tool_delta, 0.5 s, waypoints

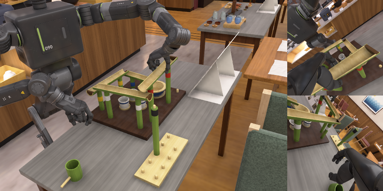R -295 621 793, 0 100 0, 100 0 5, 37, tips 15 21 125, 24 72 126, 6 73 125, -10 41 66, -22 39 59. L 43 544 1066, 2 100 9, 85 3 -52, 50, tips 15 -14 124, 24 -79 125, 6 -78 125, -10 -42 57, -22 -41 52. Base. Camera 801, -3 54 84, 100 6 0

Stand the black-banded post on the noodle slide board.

R500500500t500500500i500500500m500500500r500500500l500500500 L502499470501500495510t500504500i500495500m500494500r500502507l500501506 B500500500
